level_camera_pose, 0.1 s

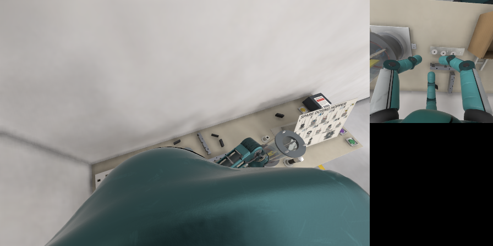R 331 769 162, 0 100 -2, -99 1 14, 41, tips 0 -32 153, 24 14 153, -23 13 152. Base. Head -20 62. Camera 1700, 0 88 47, 100 0 0
R583692290500600498401501514041t500500500i500500500m500500500 B500500500 E500500

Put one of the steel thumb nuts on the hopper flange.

R580705292501600499400501503029t500505500i500500499m499500500
